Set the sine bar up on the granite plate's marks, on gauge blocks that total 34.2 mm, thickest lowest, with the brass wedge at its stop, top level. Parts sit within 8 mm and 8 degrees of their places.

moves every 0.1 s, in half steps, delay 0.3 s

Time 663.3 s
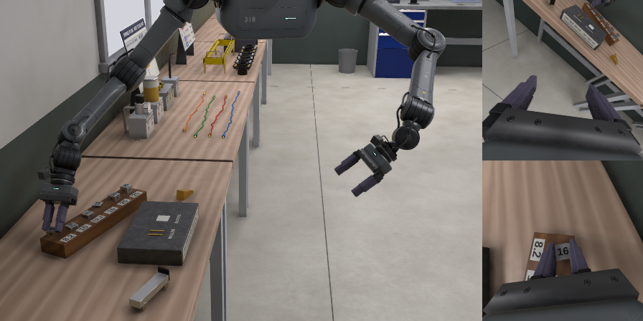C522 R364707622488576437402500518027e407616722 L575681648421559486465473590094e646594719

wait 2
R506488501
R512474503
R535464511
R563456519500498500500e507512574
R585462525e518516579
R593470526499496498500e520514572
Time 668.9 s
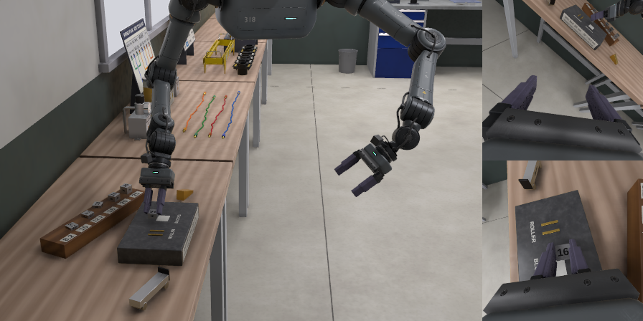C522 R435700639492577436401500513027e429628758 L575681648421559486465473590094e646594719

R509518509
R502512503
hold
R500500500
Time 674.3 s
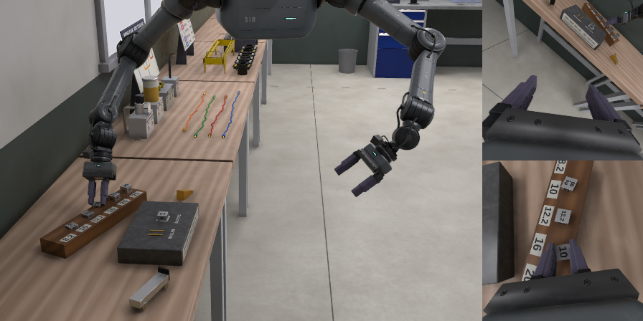C522 R386708667496581441400500506027e405607767 L575681648421559486465473590094e646594719

R564450473e510500517
R586456465500502500500
R595466461
R599474456
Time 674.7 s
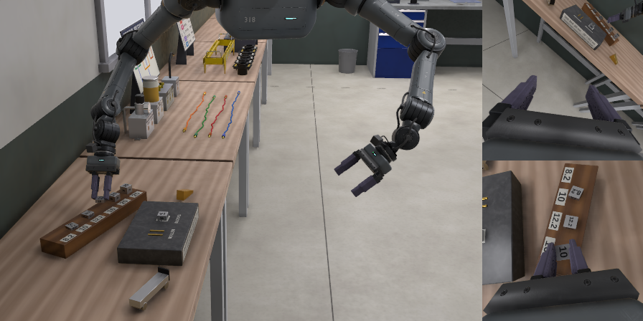C522 R391701664496581441400500506027e404605769 L575681649421559486465473590094e646594719

R602482456e529536482
R602490456e536542479
R601496459500502500500
R595506461
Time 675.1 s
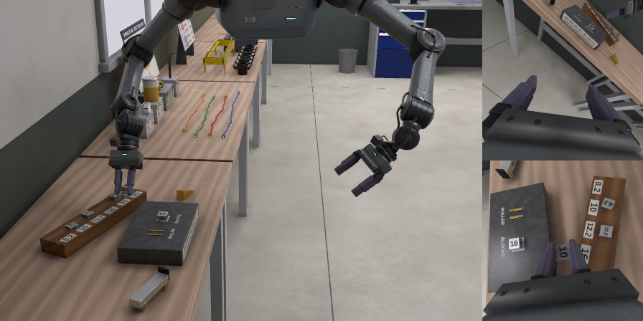C522 R412694656495581441400500507027e408609769 L575681648421559486465473590094e646594719

R586514462
R558520475
R531522488
R510516497e515510497
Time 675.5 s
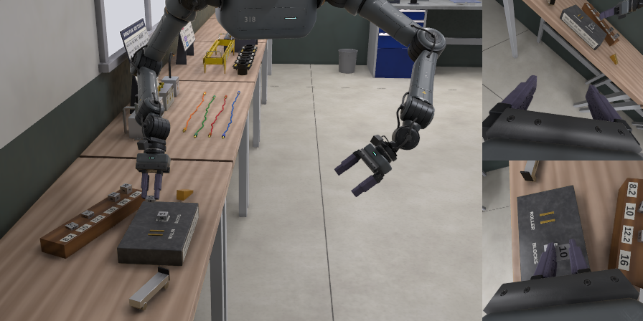C522 R431693648495581442400500508027e416618763 L575681648421559486465473590094e646594719

Re508506501
hold
hold
hold
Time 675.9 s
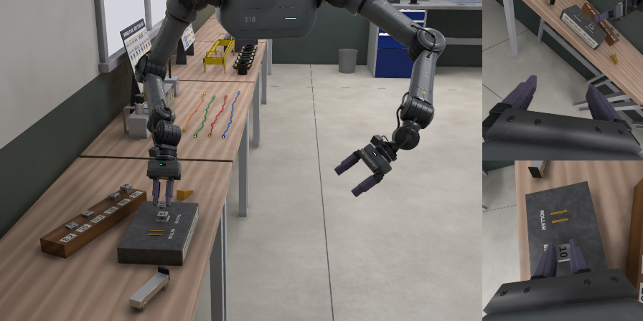C522 R440697644495581442400500508027e420623758 L575681649421559486465473590094e646594719

hold
R498510501
R498518501500502500500
R500520500
R502518499
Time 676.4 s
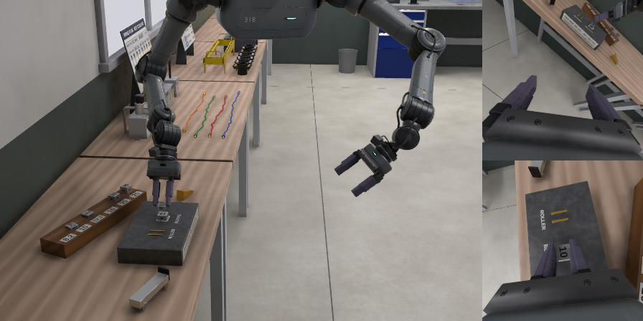C522 R440698644495581442400500508027e420623758 L575681648421559486465473590094e646594719

R500512500
R500508500499500498521
hold
R500502500500500500500
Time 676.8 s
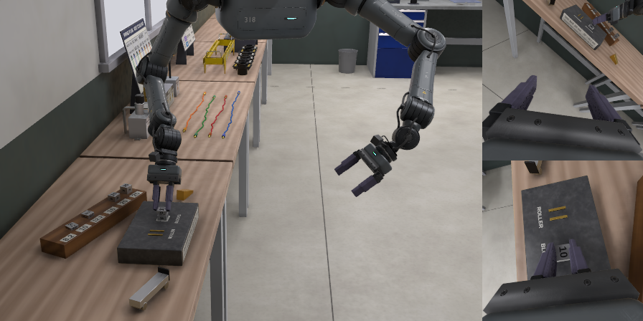C522 R440702644495581442400500509027e421624757 L575681648421560486465473590094e646594719

hold
hold
hold
hold
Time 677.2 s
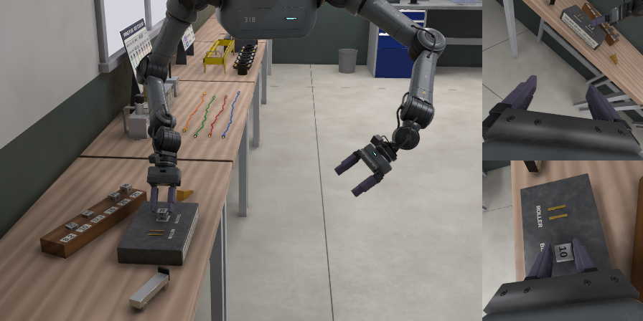C522 R440703644495581441400500509046e421624757 L575681648421559486465473590094e646594719

hold
R498486504
R492472506
R468458503500504500500e485486516
R441450501500510500500e483482517
R416458494500518500500e484486509
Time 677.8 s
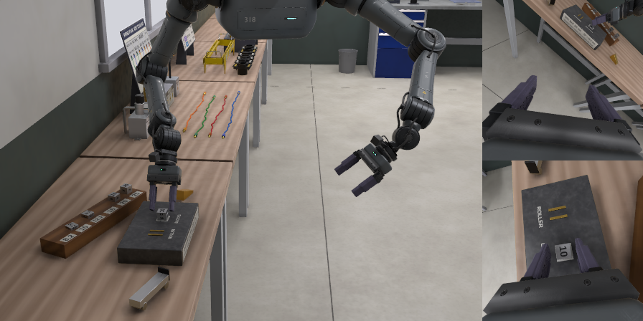C522 R440702644495581441400500509048e421624758 L576681648421559486465473590094e646594719

R399474490500526503500e490494500
R392490484500530503500e495502489
R390500481498530501500e499506481
R390508478497530502500e498508474
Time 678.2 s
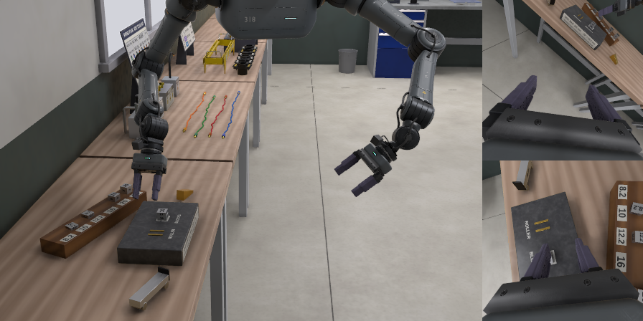C522 R425692644489581442402500519048e417620761 L575681648421559486465473590094e646594719

R393514479497532502500e499508468
R395520477497532502500e499510461
R398526478494530502500e500510456
R406534479494524502500e500510453
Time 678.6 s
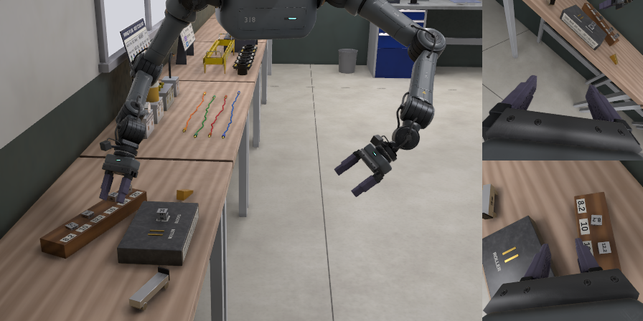C522 R401692640474580445409499541048e417621757 L575681649421559486465473590094e646594719

R419538480495518504500e501508450
R447534484497512502500
R476526490
R492516496
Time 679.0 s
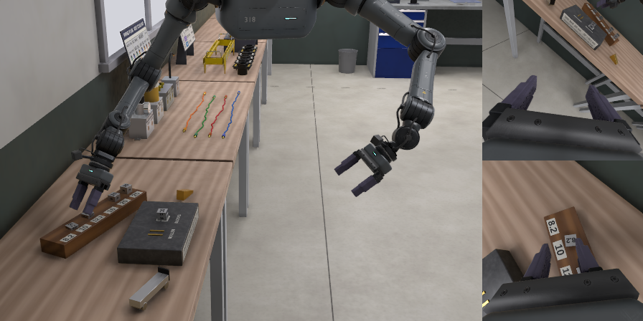C522 R379699635463577449419500559048e417623747 L575681649421559486465473590094e646594719

hold
hold
hold
R500508500
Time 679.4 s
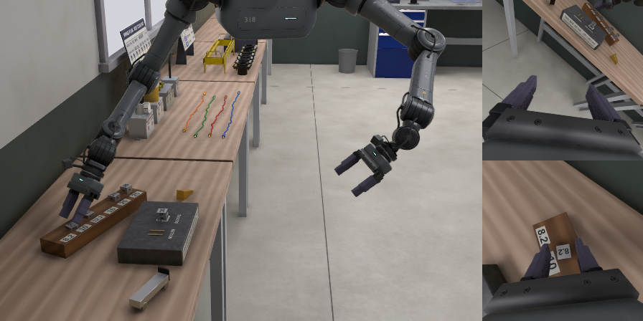C522 R374704633460577449422501562048e417624741 L575681649421559486465473590094e646594719

R500516497501498502500
R500516497
R499512498500500500460
R497510500500500500460
R499506498500500500460
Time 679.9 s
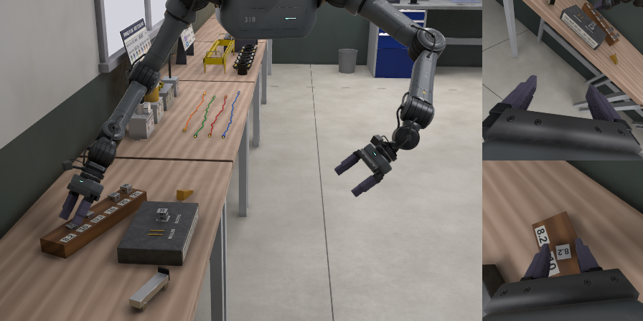C522 R374705633460576449421500561048e417625740 L575681649421559486465473590094e646594719

hold
R500502500500500500460
hold
hold
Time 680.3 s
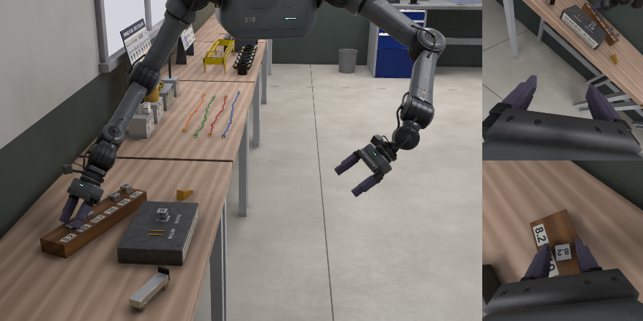C522 R374707633460576449421500561047e417625738 L575681648421559486465473590094e646594719

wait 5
R504490502
R512476503
R534458505502494499500
R559450509502486499500e498496546
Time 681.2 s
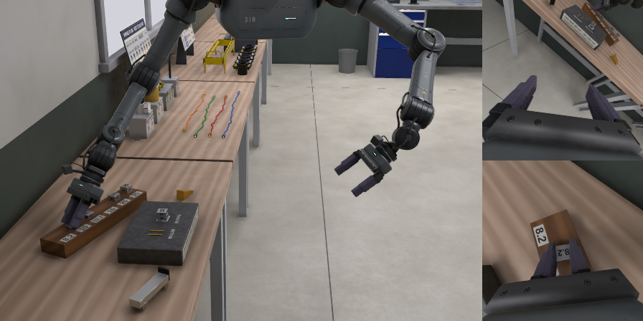C522 R373707632460576449421500561026e417625738 L575681648421559486465473590094e646594719

R581454513502480499500e502494550
R598462516502474499500e501492549
R602470515502470499500e500490544
R603476516500470497500e501490539
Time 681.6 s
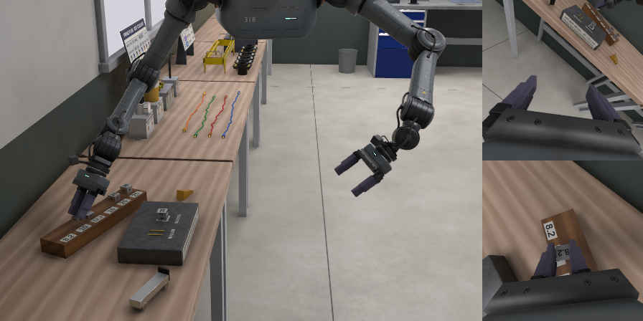C522 R381699634463577448418499557026e416624745 L575681648421559486465473590094e646594719

R605482518499470498500e500490534
R605486518498470501500e500492530
R606492517498472501500e502494523
R606498517497472500500e505496516
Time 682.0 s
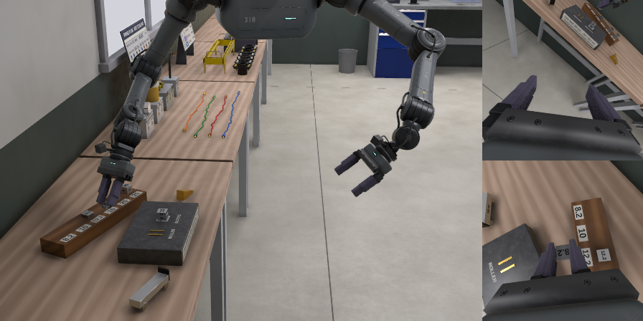C522 R403692637476578442408500539026e417622755 L575681648421559487465473590094e646594719

R599506517497476500500e509500513
R585514515497480500500e513506508
R559520509
R530520503
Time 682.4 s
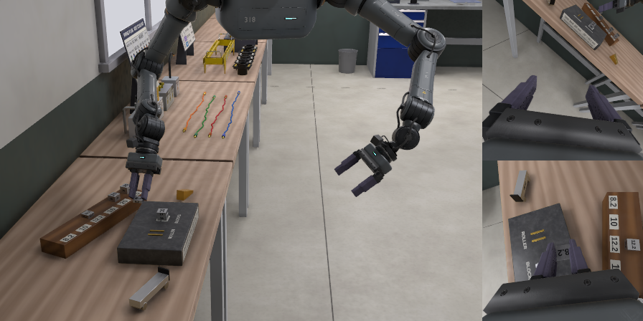C522 R423690641486577438402499521026e417620761 L575681649421559486465473590094e646594719

R510512500
hold
hold
hold
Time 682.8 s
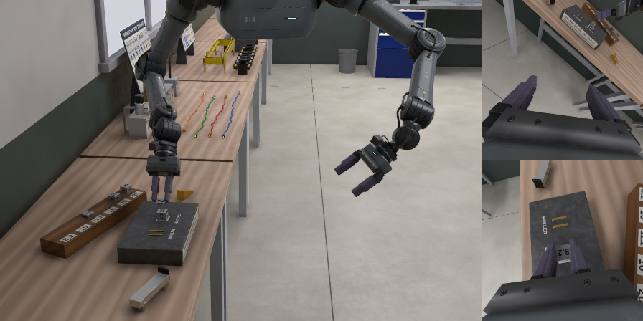C522 R439694644494576436400500509026e420622761 L575681649421559487465473590094e646594719

R500510503500498500500
R500520503
R501522502
R500518500
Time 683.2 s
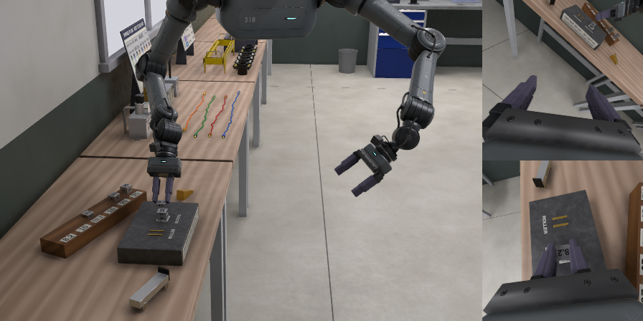C522 R440695644494576436400500509026e420622761 L575681648421559486465473590094e646594719

R500512500
R500508500500500500521
hold
hold
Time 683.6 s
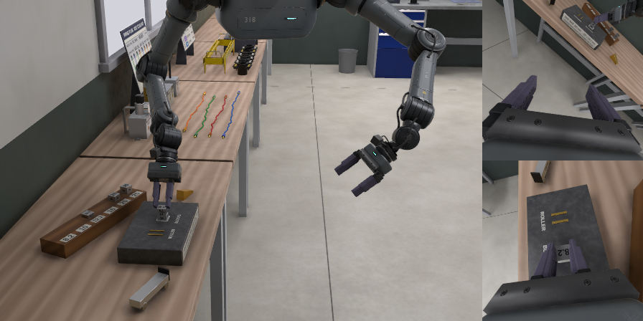C522 R440699644495576436400500508026e421623760 L575681648421559486465473590094e646594719

hold
hold
R500502500
hold
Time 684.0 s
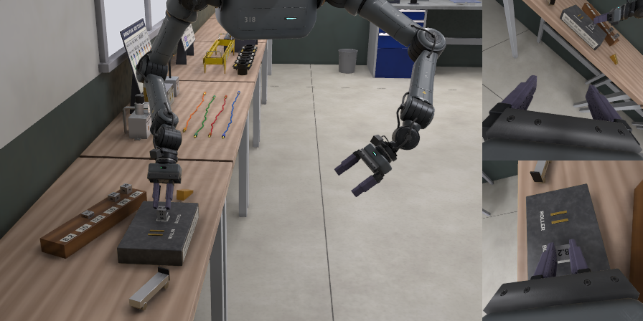C522 R440700644495576435400500508027e421623760 L575681648421559486465473590094e646594719

hold
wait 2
R500486500
R500470500
R500446500e489488513
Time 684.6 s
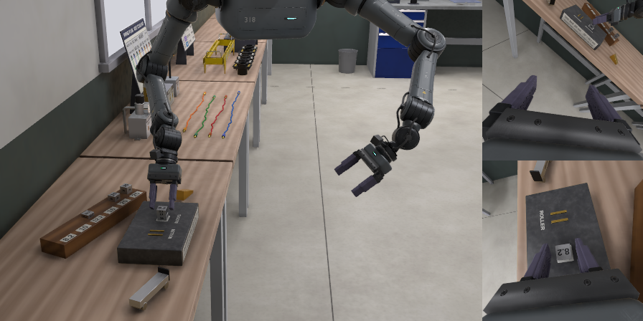C522 R440700644495576436400500508047e421623760 L575681648421559486465473590094e646594719

R500426500e485484516
R499416498e481482514
R497418500e481484511
R499438498e487490507
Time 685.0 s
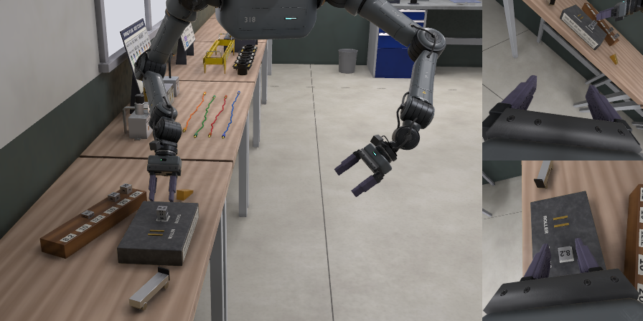C522 R440693644495576435400500508047e419621762 L575681648421559486465473590094e646594719

R500462500
R500482500
hold
hold
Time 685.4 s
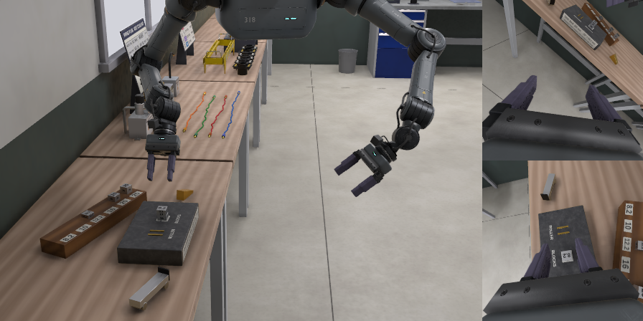C522 R440676644495576436400500508047e416618764 L575681649421559487465473590094e646594719

hold
B500500496
B500500490
B500499483
B501499476
R499500498 B501498469
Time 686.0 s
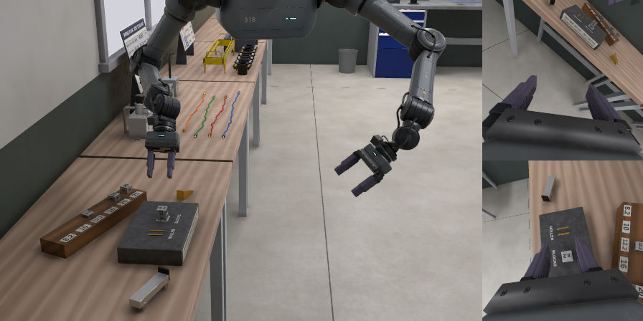C522 R440674644495576436400500508047e415618765 L575681648421559487465473590094e646594718

B501498462
B500498456
B500498450
B501498445
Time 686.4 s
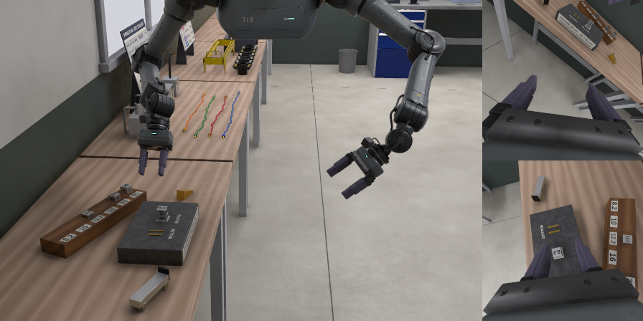C522 R431675650490576436401500516047e416618772 L567681644420559492471473592094e643594709

B501497439
B501497435
B501497431
B501497427
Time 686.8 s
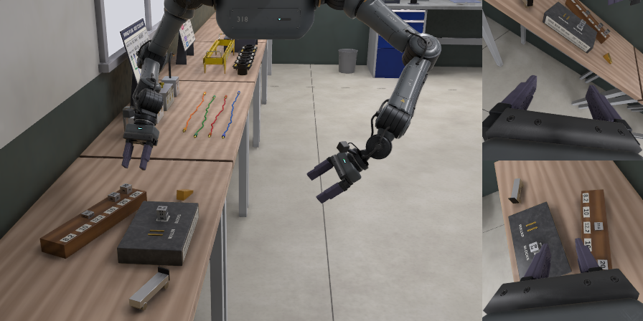C522 R418675662482576438404500528047e418618787 L552681639420559503483473595094e634594691

B501496424
B501496421
B501496419
B501497418
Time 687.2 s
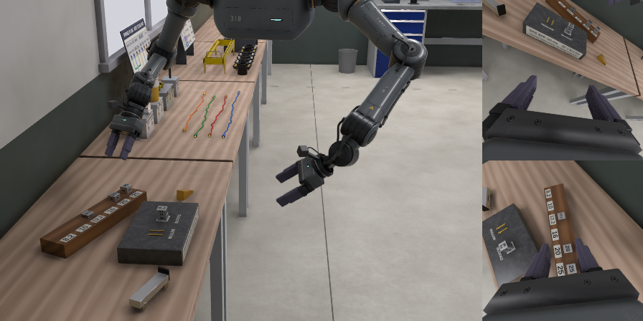C522 R397675688468576444413500550047e426618807 L522681634422559521506473596094e616594668

B502497418
B502496417
B501496417
B501496419
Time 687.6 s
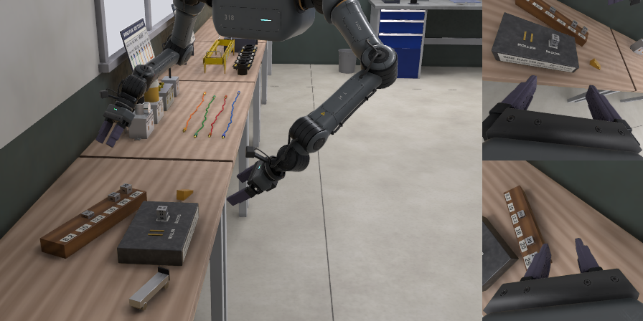C522 R383674719455576453428500569047e440618828 L491681637430559540529473592094e590594646

B501496421
B501497423
B501497426
B501497430
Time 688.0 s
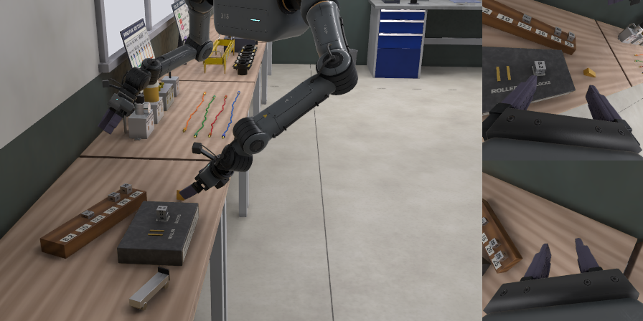C522 R376675754445576466448500585047e459618845 L460681648442559556552473581094e559594632

B501497434
B501497438
B501497443
B501498449
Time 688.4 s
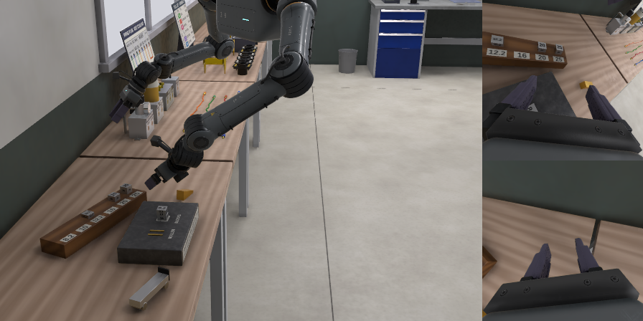C522 R378675786439576480468500595047e480618856 L436681663457559568569473568094e528594625

B501498455
B500498461
B500498467
B501499474
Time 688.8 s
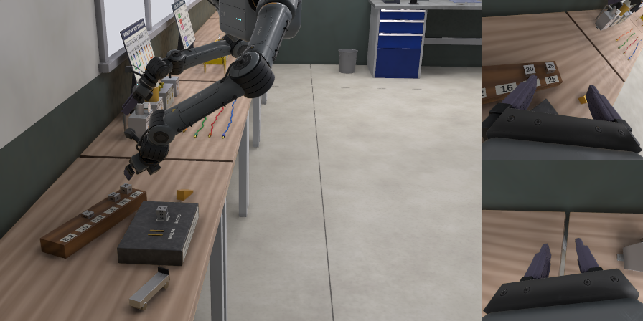C522 R385674811436576491486500599047e497618861 L420681679469559574580473554094e504594626

B501499481
B500500488
hold
hold
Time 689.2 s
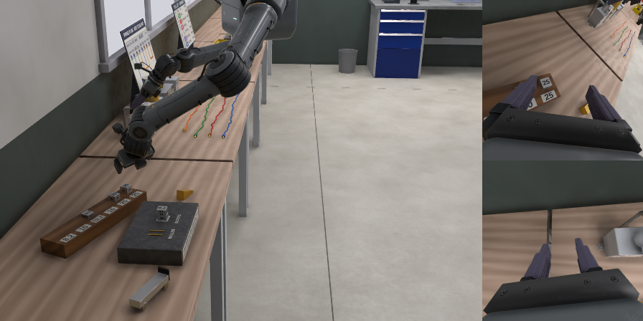C522 R391675824435576498496500600047e508618863 L412681690477559577585473546094e490594628

hold
hold
hold
L505502486
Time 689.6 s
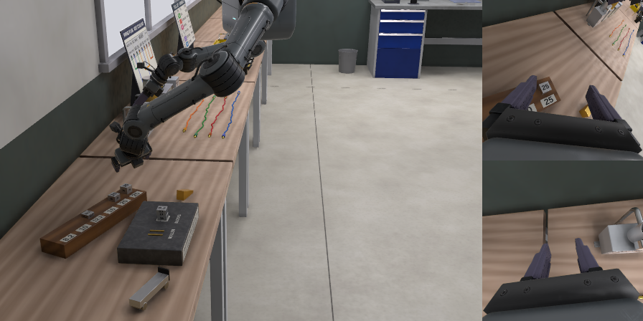C522 R392675827435576499498500600047e510618863 L410681692479560578586473544094e487594628

L509504469498498497500
L514506445495490489500
L519508427491484484462
L519510424489478481500
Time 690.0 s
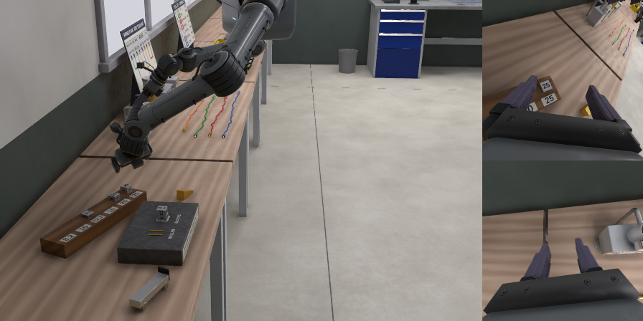C522 R392674827435576499498500600047e510618863 L411682690479560577586473544094e487594628

L517510431488474479500
L516510437486474478500
L516510437485474479500
L516508437486472481500
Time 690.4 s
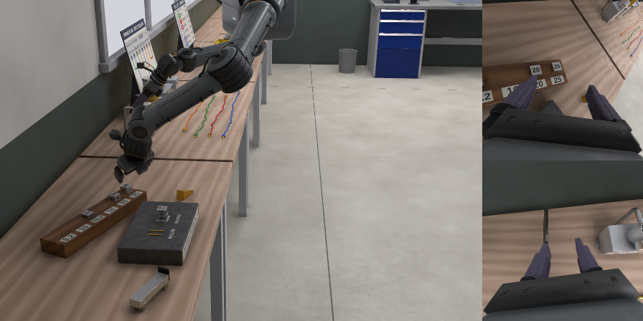C522 R392675827435576499498500600047e510618863 L414683677477566571577467555093e492591624

L516510437487470482500
L516510437487470482500
L516510437487470482500
L516508437487470485500
